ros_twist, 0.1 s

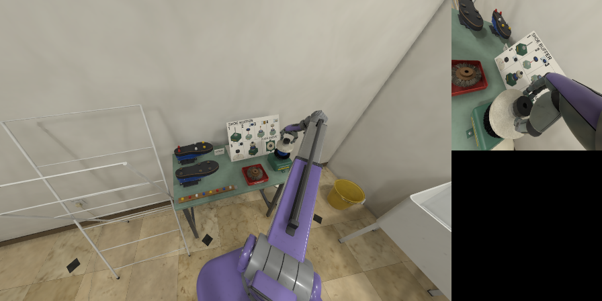R 609 -477 242, 0 0 -100, 85 52 0, 50, tips 15 15 122, 24 80 123, 6 80 123, -9 32 78, -19 32 70. Base. Camera 33 142 881, 67 -23 -70, -33 -95 0

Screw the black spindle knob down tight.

twist: {linear: {x: 0.000, y: 0.006, z: -0.009}, angular: {x: 0.00, y: 0.00, z: 0.00}}
gripper: {position: 0.044}
thumb: {thumb_x: 0.000, thumb_y: 0.030, thumb_z: 0.000}
index: {index_x: 0.000, index_y: -0.041, index_z: 0.006}
middle: {middle_x: 0.000, middle_y: -0.040, middle_z: 0.000}
ring: {ring_x: 0.000, ring_y: 0.000, ring_z: 0.000}
little: {little_x: 0.000, little_y: 0.000, little_z: 0.000}
cmd_vel: {linear: {x: 0.000, y: 0.000}, angular: {z: 0.00}}
